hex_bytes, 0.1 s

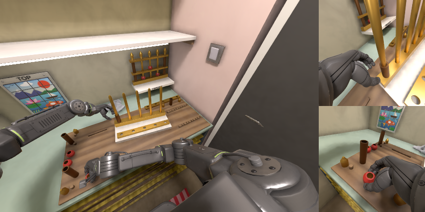R -313 560 146, -37 87 -34, -68 0 73, 31, tips 13 17 105, 20 60 105, 5 60 106, -9 34 55, -18 33 50. L -289 474 439, 41 91 0, -4 2 -100, 33, tips 13 -16 104, 20 -62 105, 6 -62 105, -8 -34 55, -18 -33 50. Base. Camera 592, 0 67 74, 100 0 0

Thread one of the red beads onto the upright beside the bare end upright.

800800800800800800D678048397F37F57DC7F58007E47F78008007ED8088017F080080080080080080097D800800800800800800800800800800800800800800800800800800
